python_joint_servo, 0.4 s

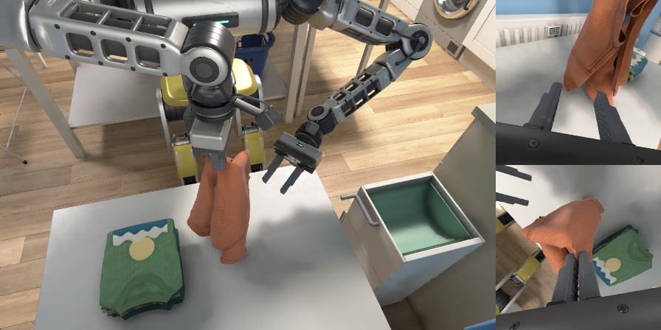R joints 121 21 -107 99 -62 81 4, 403 -42 1014, 0 0 -100, 93 -38 0, 4. L joints 44 68 -97 129 114 22 114, 351 91 829, 60 -75 -27, -79 -62 -1, 42. Torso joints 359. Base. Camera 748 -79 1439, -60 15 -79, 24 97 1
right.servo_j([2.115, 0.359, -1.864, 1.726, -1.079, 1.422, 0.069])
right.gripper.move(0.004)
left.servo_j([0.767, 1.185, -1.687, 2.253, 1.997, 0.378, 1.997])
left.gripper.move(0.042)
torso.move(0.359)
base.move(0.000, 0.000, 0.000)

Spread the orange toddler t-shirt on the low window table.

right.servo_j([2.116, 0.359, -1.863, 1.725, -1.078, 1.423, 0.069])
right.gripper.move(0.005)
left.servo_j([0.762, 1.145, -1.701, 2.253, 2.054, 0.443, 1.934])
